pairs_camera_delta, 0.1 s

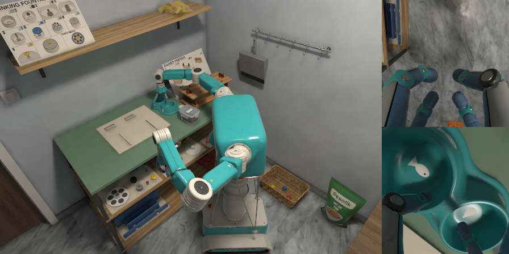R -217 -214 2011, 7 77 64, 71 41 -57, 45, tips 0 -29 124, 96 0 108, 0 29 123, -96 0 109. L -106 206 1223, 7 76 64, 100 -10 1, 29, tips 0 21 123, 21 0 123, 0 -21 123, -21 0 123. Base. Camera 1167, -7 -77 -64

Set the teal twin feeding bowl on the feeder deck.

R: position x=+2 y=+17 z=+14 rotation rx=+0.0 ry=+0.0 rz=+0.1 thumb thumb_x=+0 thumb_y=+1 thumb_z=+0 index index_x=+0 index_y=+0 index_z=+0 middle middle_x=+0 middle_y=-1 middle_z=+0 ring ring_x=+0 ring_y=+0 ring_z=+0 | L: position x=+0 y=+0 z=+0 grip=+1 thumb thumb_x=+0 thumb_y=+0 thumb_z=+0 index index_x=+0 index_y=+0 index_z=+0 middle middle_x=+0 middle_y=+0 middle_z=+0 ring ring_x=-1 ring_y=+0 ring_z=+0 | base forward=+0 left=+0 turn_left=+0.0
